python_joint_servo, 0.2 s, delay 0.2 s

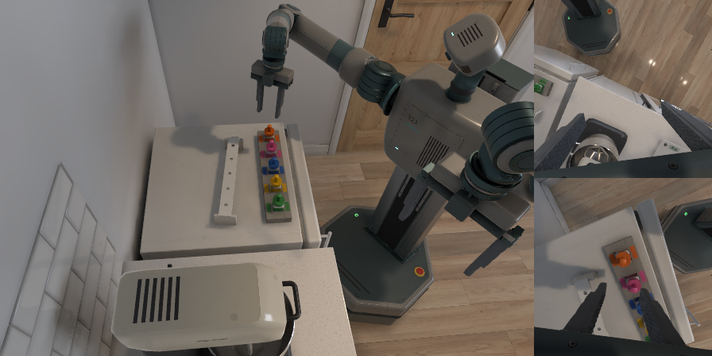R joints 103 93 -75 136 -72 103 -160, 344 -452 1047, 10 6 -99, -43 90 1, 56. L joints 146 31 -113 78 -46 108 -136, 539 234 1351, 0 0 -100, 0 100 0, 128. Torso joints 659. Base. Camera 993 278 1940, -41 -45 -79, -77 64 3
right.servo_j([1.791, 1.631, -1.311, 2.375, -1.260, 1.793, -2.799])
right.gripper.move(0.056)
left.servo_j([2.545, 0.546, -1.974, 1.365, -0.809, 1.892, -2.368])
left.gripper.move(0.128)
torso.move(0.659)
base.move(0.000, 0.000, 0.000)

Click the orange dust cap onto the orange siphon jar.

right.servo_j([1.790, 1.491, -1.292, 2.310, -1.205, 1.913, -2.703])
right.gripper.move(0.060)
left.servo_j([2.547, 0.547, -1.973, 1.368, -0.807, 1.892, -2.365])
